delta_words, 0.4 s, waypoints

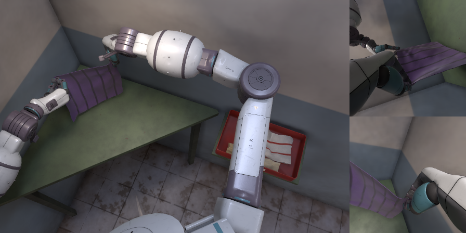R -255 1013 731, -12 99 -6, -46 0 89, 0, tips 22 48 153, 25 66 155, 7 53 150. L -474 1013 618, -33 40 86, -93 0 -36, 0, tips 20 -53 153, 25 -67 155, 5 -59 154. Base. Camera 1286, 0 90 43, 100 0 0

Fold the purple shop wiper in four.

R right 3 down 18 near 7 tipleft 1 open 1t503528488i504478491m500500499 L right 3 down 18 near 7 tipaway 0 open 1t505473488i503522491m501508495 B500500500
